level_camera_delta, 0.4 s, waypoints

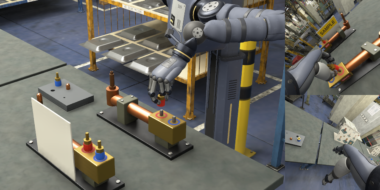R -274 488 1925, 0 100 0, -94 0 -34, 96, tips 15 -12 123, 21 106 124, 4 106 125, -13 107 122, -28 104 102. L 49 663 1273, -4 100 -2, 83 5 56, 17, tips 15 -30 124, 23 -61 125, 6 -62 125, -10 -42 56, -22 -42 51. Camera 822, -1 46 89, 100 1 0

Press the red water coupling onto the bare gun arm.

R500500500 L502508498500500500486t501481494i499508497m500510496r500500500l501500500
